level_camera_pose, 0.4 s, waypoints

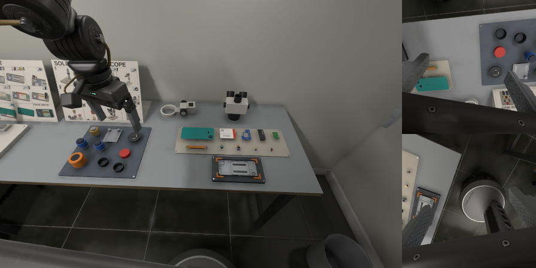R 447 255 211, 0 100 0, 55 0 -84, 110. L -227 320 331, 0 100 0, -93 0 36, 110. Base. Head 7 48. Camera 1425, 0 75 66, 100 0 0
R612564303500600500555500416110 L443580333500600500407500536110 B500500500 E500500

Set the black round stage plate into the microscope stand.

L428609354500600500407500536076
